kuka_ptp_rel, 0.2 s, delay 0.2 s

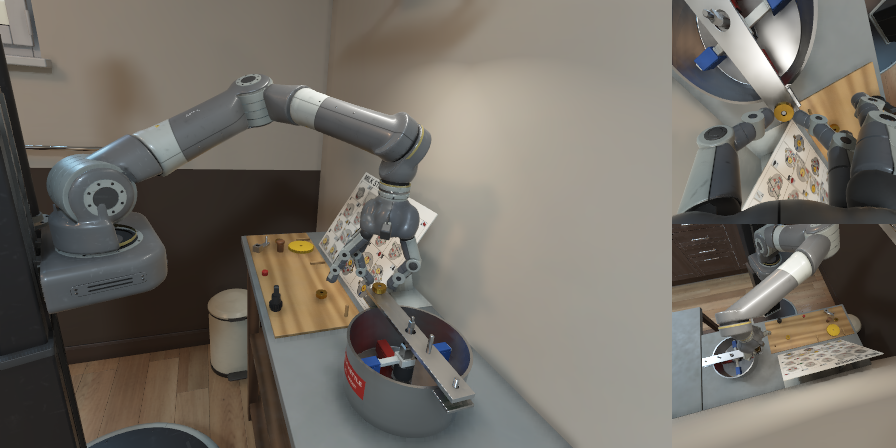R joints -13 63 -84 96 33 99 123, 514 -337 166, 0 0 -100, -61 79 0, 26, tips 0 -26 175, 30 96 176, 0 23 178, -30 95 176. Torso joints 778. Camera 24 -788 525, 58 73 -36, 80 -59 9

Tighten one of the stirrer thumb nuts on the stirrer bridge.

PTP_REL {A1 1.57, A2 -5.15, A3 5.71, A4 -0.12, A5 -3.59, A6 -5.39, A7 -18.52}
GRIP(34.8)
SET_thumb({thumb_x 0.0, thumb_y -1.0, thumb_z 0.0})
SET_index({index_x 0.0, index_y 12.4, index_z -9.0})
SET_ring({ring_x 0.0, ring_y 8.5, ring_z -6.1})
